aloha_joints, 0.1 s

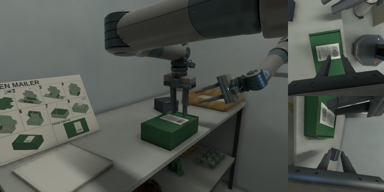R joints 81 51 -122 133 -13 -72 18, 617 -211 926, 89 17 -42, 41 7 91, 40. L joints 83 14 -96 92 82 -76 0, 597 -38 886, 3 -10 -99, -98 -18 -1, 42. Torso joints 733. Base. Camera 55 605 1161, 75 -61 -24, -63 -78 1
[1.452, 0.245, -1.680, 1.613, 1.439, -1.329, -0.002, 0.33, 1.409, 0.891, -2.121, 2.316, -0.227, -1.251, 0.307, 0.31, 0.733, 0.000, 0.000, 0.000]

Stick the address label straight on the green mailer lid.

[1.505, 0.384, -1.658, 1.781, 1.478, -1.366, 0.019, 0.51, 1.409, 0.891, -2.121, 2.316, -0.226, -1.252, 0.307, 0.31, 0.733, 0.000, 0.000, 0.000]
